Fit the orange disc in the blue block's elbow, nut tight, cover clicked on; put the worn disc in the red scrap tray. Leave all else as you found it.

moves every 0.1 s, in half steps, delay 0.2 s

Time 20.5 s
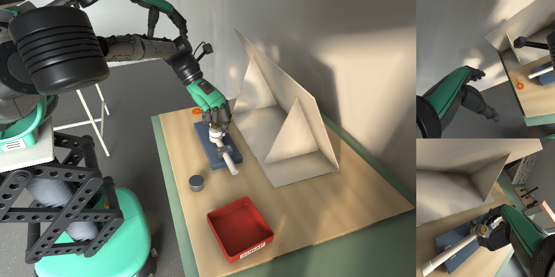C542 R499609388501600501571500430032t515523624i524570625m506570625r490541566l479539560e449531329 L464567442500600500411500454096t515512623i521394624m504394625r487393622l472396602e389541494

R499498503498552501500
R498498501501524502500
hold
R500500500500500500500
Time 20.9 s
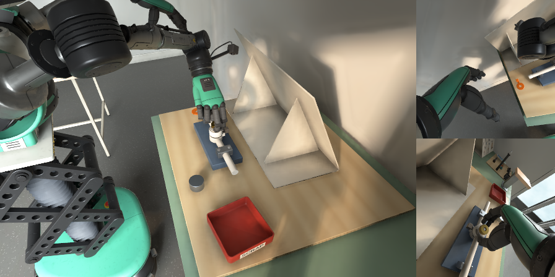C542 R499609389501600499529499404032t515523624i524570625m506570625r490541566l479539560e453532343 L464567442500600500411500454096t515512623i521394624m504394625r487393622l472396602e389541494

R500500500
hold
hold
hold
Rt500504500i500497500m500496500
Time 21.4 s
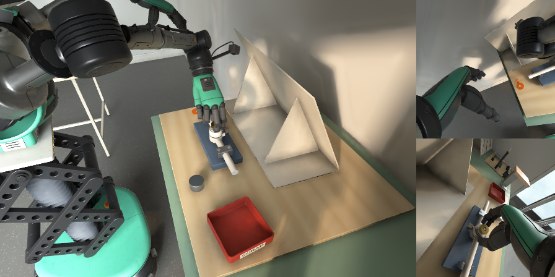C542 R499609389500600500528499404032t515523624i524570625m506570625r490541566l479539560e453532343 L464567442500600500411500454096t515512623i521394624m504394625r487393622l472396602e389541494

R500500500500498500500t500510500i500491500m500490500
R500500500500496500500t500502500i499500500m500499500
R500500500501494502500t500504499i499500500m500499499r500500499l500500499
R500500500501486502500t501507497i499498499m500497498r500500497l500500497
R500498500500472500500t501509497m500495498l501500497
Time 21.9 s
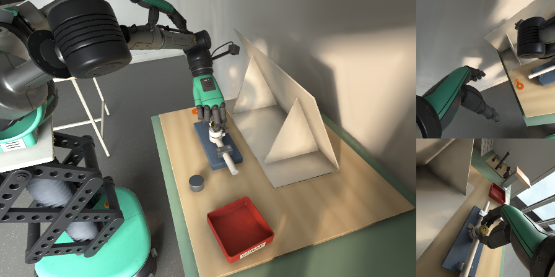C542 R499609388500600500531500405023t515529624i523568625m506567625r490541565l479539559e453532343 L464567442500600500411500454096t515512623i521394624m504394625r487393622l472396602e389541494

R497498499502444499500t501508498r500500497e491494457
R497498499502416499500t500509498i500495499m500493498r500500497l501501497
R497498497502398499500t500510498
R495498498500392500500t500510497i499495499r500500497l500500498
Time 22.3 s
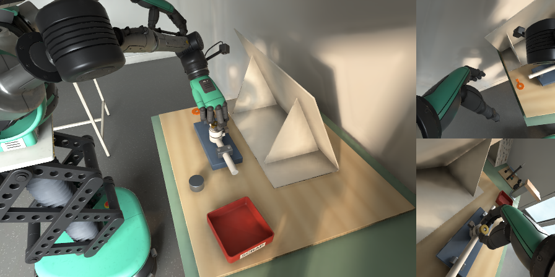C542 R499609388500600500565500424019t516532623i523566625m506566625r490540562l479539556e451531334 L464567442500600500411500454096t515512623i521394624m504394625r487393622l472396602e389541494

R496498499500392500500t500512497i499495499m500493498l500500498e466530393
R496500499501392502500t499511497r500501497l500500498
R495500498503394501500l500501498
R497500497503396501500
